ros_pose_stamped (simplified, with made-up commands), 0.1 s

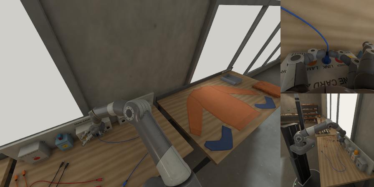R 386 627 55, -10 19 -98, -69 69 21, 7, tips 0 -17 158, 30 113 166, 0 14 159, -30 113 166. Base. Camera 23 176 899, 75 17 -64, 22 -98 0
pose: {position: {x: 0.3861, y: 0.6271, z: 0.0554}, orientation: {x: 0.376, y: -0.920, z: -0.108, w: 0.010}}
gripper: {position: 0.0069}
thumb: {thumb_x: 0.0000, thumb_y: -0.0166, thumb_z: 0.1578}
index: {index_x: 0.0303, index_y: 0.1131, index_z: 0.1662}
middle: {middle_x: 0.0000, middle_y: 0.0136, middle_z: 0.1593}
ring: {ring_x: -0.0303, ring_y: 0.1131, ring_z: 0.1662}
base: {forward: 0.0000, left: 0.0000, turn_left: 0.000}

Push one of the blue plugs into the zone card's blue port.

pose: {position: {x: 0.3863, y: 0.6270, z: 0.0554}, orientation: {x: 0.377, y: -0.920, z: -0.108, w: 0.010}}
gripper: {position: 0.0194}
thumb: {thumb_x: 0.0000, thumb_y: -0.0226, thumb_z: 0.1581}
index: {index_x: 0.0303, index_y: 0.1247, index_z: 0.1574}
middle: {middle_x: 0.0000, middle_y: 0.0201, middle_z: 0.1599}
ring: {ring_x: -0.0303, ring_y: 0.1247, ring_z: 0.1574}
base: {forward: -0.0001, left: 0.0000, turn_left: 0.000}
